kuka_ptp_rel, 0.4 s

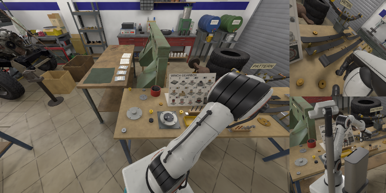R joints 81 23 98 -25 28 19, 162 -670 105, 0 2 -100, -5 -100 -2, 18, tips 25 39 154, 24 94 157, 9 62 105, -14 58 93, -30 55 84. Torso joints 508. Base. Camera 15 119 720, 66 -31 -69, -42 -91 0

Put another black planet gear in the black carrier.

PTP_REL {A1 6.38, A2 10.73, A3 -15.92, A4 25.03, A5 5.23, A6 -40.38}
GRIP(17.5)
